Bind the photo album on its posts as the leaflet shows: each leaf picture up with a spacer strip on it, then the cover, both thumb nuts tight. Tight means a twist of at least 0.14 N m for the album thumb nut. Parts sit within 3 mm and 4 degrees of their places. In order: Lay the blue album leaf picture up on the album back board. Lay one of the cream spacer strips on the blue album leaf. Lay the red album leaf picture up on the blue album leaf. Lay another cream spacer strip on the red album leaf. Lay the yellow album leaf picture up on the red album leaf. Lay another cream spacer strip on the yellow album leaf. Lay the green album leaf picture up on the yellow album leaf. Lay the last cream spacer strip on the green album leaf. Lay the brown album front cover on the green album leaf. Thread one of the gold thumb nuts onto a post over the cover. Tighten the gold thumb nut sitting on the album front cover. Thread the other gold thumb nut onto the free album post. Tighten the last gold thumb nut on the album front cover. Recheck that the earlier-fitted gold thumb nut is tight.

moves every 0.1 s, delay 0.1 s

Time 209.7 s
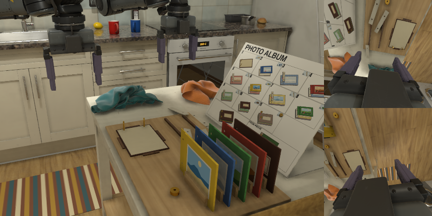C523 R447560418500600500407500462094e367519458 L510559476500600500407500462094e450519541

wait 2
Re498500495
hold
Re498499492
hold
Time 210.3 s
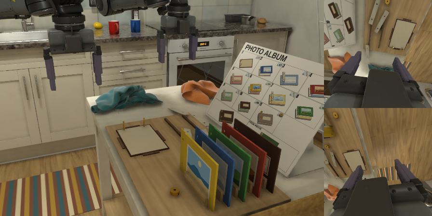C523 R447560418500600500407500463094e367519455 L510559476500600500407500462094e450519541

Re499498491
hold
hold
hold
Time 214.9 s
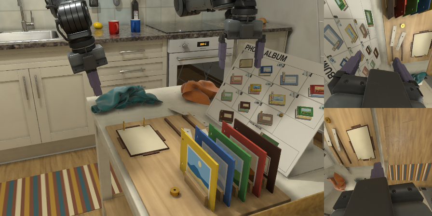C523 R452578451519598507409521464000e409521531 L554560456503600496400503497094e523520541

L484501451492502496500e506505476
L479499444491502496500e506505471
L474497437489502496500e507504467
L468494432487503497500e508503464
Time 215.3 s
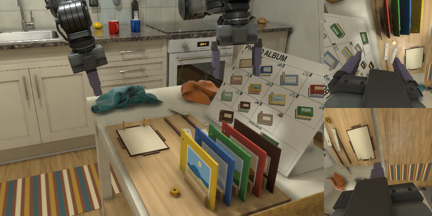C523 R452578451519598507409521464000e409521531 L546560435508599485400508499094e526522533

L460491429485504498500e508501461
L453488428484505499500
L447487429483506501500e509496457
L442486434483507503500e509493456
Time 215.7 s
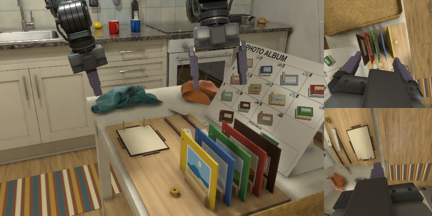C523 R452578451519598507409520464000e409521531 L525555400509591461401512503094e532522510

L439487442485507505500e510490456
L439489450487508506500e511486455
L442493459490509507500e512483455
L448499469494508509500e513480457
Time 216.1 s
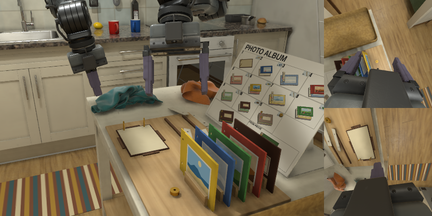C523 R452578451519598507409520464000e409521531 L499551378498582444401506513094e538515490

L457506479498507509500e513477459
L470511487503506508500e514474461
L484515493507503507500e514472463
L500518498510500505500e514470466
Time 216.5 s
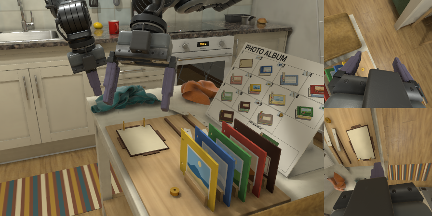C523 R452578451519598507409521464000e409521531 L485555371484583446402494520094e544504472

L514519502512497503500e514468469
L527517504514494502500e514468472
L537514505516491501500e512468475
L545509507516488499500e511469478
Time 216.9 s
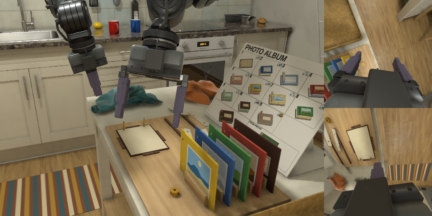C523 R452578451519598507409521464000e409521531 L496563372485592462401488509094e550491460

L549504508515486498500e511470482
L550501508514485497500e509472485
L549497508512484497500e508475488
L545493508510485497500e507478490
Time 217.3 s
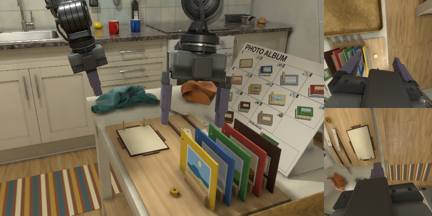C523 R453578451519598507409521464000e409521531 L515564376494597478401491487094e554481455

L540492508509486497500e505481492
L532493506507488497500e503485493
L524494505505490498500e502489494
R500500500 L516495504504493498500e502491498
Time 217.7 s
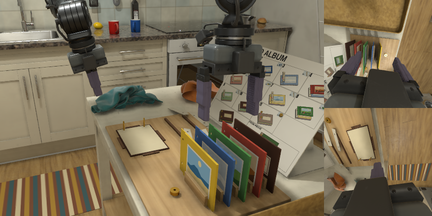C523 R452578451519598507409521464000e409521531 L532560379502599490406498465094e557472451

L509497502
hold
L500500501500500500500
hold
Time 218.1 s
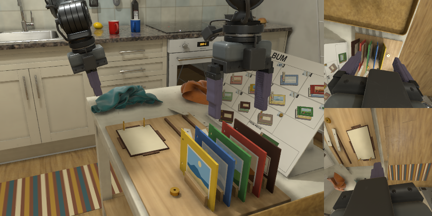C523 R452578451519598507409521464000e409521531 L535559380503600492407500463094e557471451

hold
R500501500 L499501500
R500506500e501506500 L499506500e499506499
R500514500e501514500 L500514500e499514499
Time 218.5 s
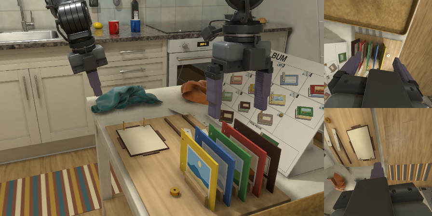C523 R453579451519598507409521464000e409522531 L535561380503600492407500463094e557472451

R500521500e501519500 L500521500e499520500
R500525500e501520500 L500525500e498522500
R500524500e501520500 L500524500e498522500
R500520500e500520500 L500520500e500520500
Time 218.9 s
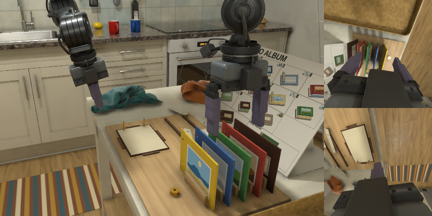C523 R453589451519598507409521464000e410530531 L535571380503600492407500463094e556481451

R500519500e500520500 L500519499e500519500
R500519500e500520500 L501520500e500519500
R499519500e500520500 L500519500e500519500
R500514500e499520499 L500514500e502518500
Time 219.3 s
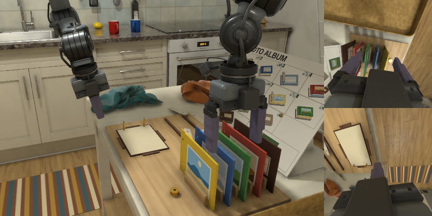C523 R453598451519598507409521464000e409539531 L535580380503600492407500463094e557489451

R500507500e499514499 L500506500e502511500
hold
hold
hold
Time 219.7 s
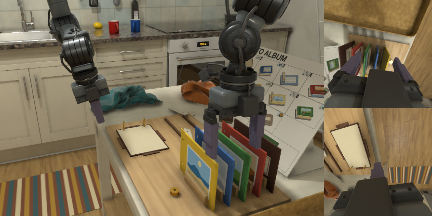C523 R453599451519598507409521464000e409543531 L535581379503600492407500463094e557492451

hold
R500500500 L500509500498500499500
L500517499496500498500
L500523500497500499500
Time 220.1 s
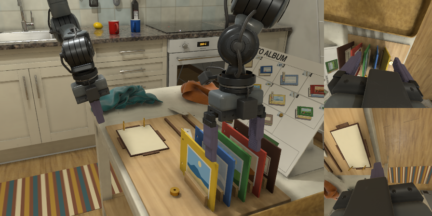C523 R453599451519598507409521464000e409542531 L535585379505599489407500463094e557494452

L500526500498500500500
L501526500
L501523500
L500517500
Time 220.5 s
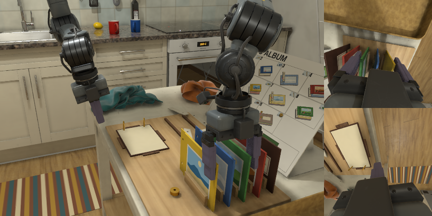C523 R453599451519598507409521464000e409542531 L535596379505599488407500463094e554499453

L500510500
L500505499
hold
hold
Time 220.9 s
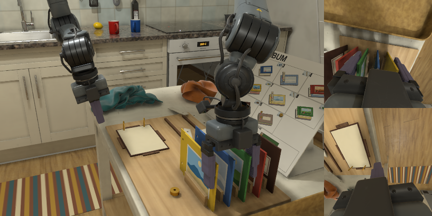C523 R453599451519598507409521464000e409542531 L535599379505599487407500463094e552500452

L500500501500500500460
L500500501500500500460
L500500500500500500460
hold
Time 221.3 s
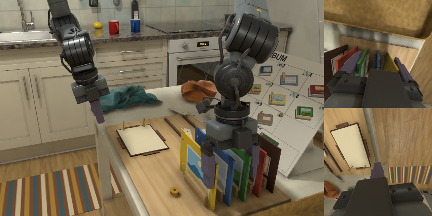C523 R453599451519598507409521464000e409542531 L535599379505599487407500463094e552500453

hold
L500500500500500500460
L499500500500500500460
L499500500500500500460
L499500500500500500460
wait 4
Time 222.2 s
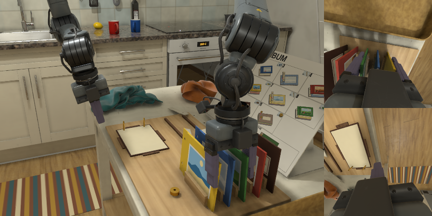C523 R453599451519598507409521464000e409542531 L535599379505599487407500462078e552500453

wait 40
L500500500500500500516
hold
hold
hold
hold
L500500500
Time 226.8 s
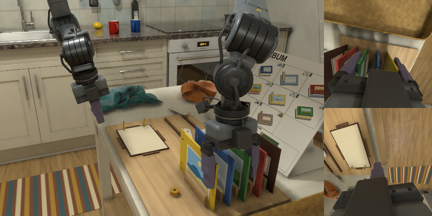C523 R453599451519598507409521464000e409542531 L535599379505599487407500462094e552500453

hold
hold
L500496500
L500490500
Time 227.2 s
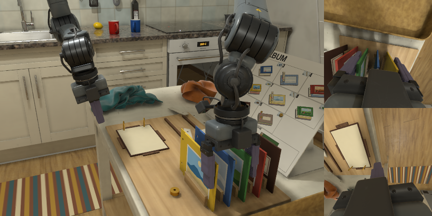C523 R453599451519598507409521464000e409542531 L535599379505599487407500462094e552500453

L501482499
L501476499
L501473500
L500473500
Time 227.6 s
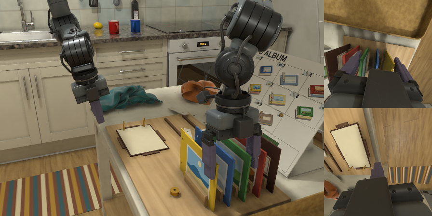C523 R453599451519598507409521464000e409542531 L535590379505599487407500462094e557496453

L500480500
L499488500
L500495500
hold
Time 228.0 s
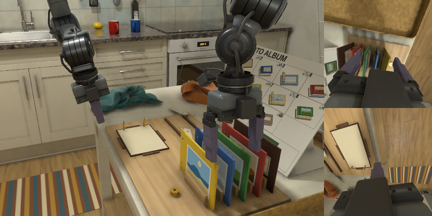C523 R453599451519598507409521464000e409542531 L535582379505599487407500463094e559494453

L500500500
L499500500500500500460
L499500500500500500460
L500500500500500500460
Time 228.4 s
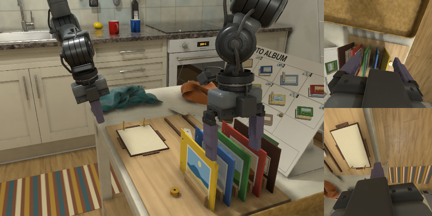C523 R453599451519598507409521464000e409542531 L535582379505599487407500462094e559494453

L500500500500500500460
L500500500500500500460
L500500500500500500464
hold
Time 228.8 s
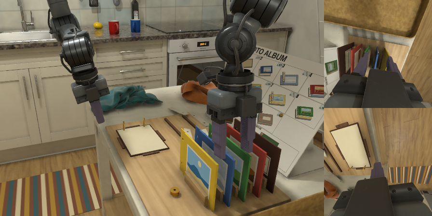C523 R453599451519598507409521464000e409542531 L535582379505599487407500462041e559494453

hold
hold
hold
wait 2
L501509500
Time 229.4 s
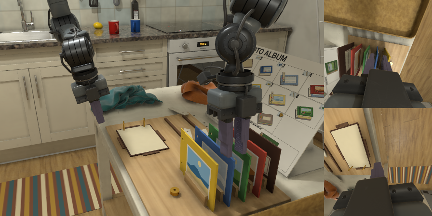C523 R453599451519598507409521464000e409542531 L535582379505599487407500462024e559494453

L501517500e496503499
L500523501
L499524500
L499524501
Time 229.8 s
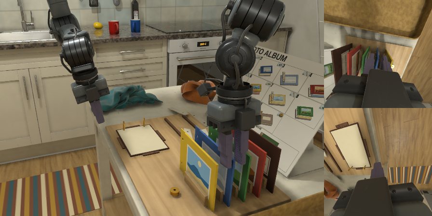C523 R453599451519598507409521464000e409543531 L535591379505599487407500462024e556497453

L500521500
L500515500
L500509500
L500504499
